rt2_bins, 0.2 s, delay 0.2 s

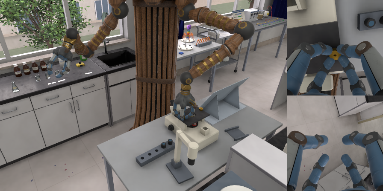R 623 -520 468, 67 -21 -71, -20 -98 10, 50, tips 0 -35 179, 35 0 179, 0 35 179, -35 0 179. L 526 292 182, 0 0 -100, 99 -11 0, 19, tips 0 19 178, 19 -4 177, -5 -20 177, -19 5 178. Base. Camera 1736 310 1073, -83 -19 -52, -22 98 -2

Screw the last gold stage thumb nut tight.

0 128 128 128 128 128 128 190 128 128 128 128 128 128 128 128 128 128 128 128 128 128 129 128 128 127 249 127 127 127 127 129 127 130 128 127 128 126 128 128 128 128
